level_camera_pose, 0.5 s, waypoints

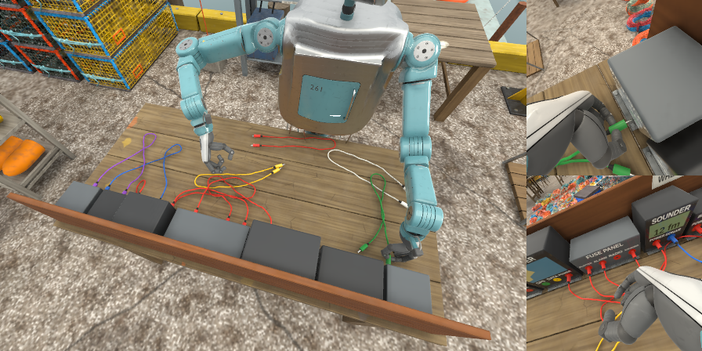R -137 691 461, 80 57 -21, -56 56 -61, 15, tips 18 26 107, 17 68 108, 7 43 74. L 383 815 164, -58 80 -16, -81 -56 18, 2, tips 18 -34 106, 19 -57 107, 6 -45 62. Base. Camera 1672, -2 86 51, 100 3 0
R466673365580557479444556439015t500500500i500500500m500500500 L596704291442580484419444518002t500500500i500500500m500500500 B500500500

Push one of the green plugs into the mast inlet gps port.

Ri500501499m500500499 L595704288442580484419444518001t502487493i503512493m500499500 B500499500
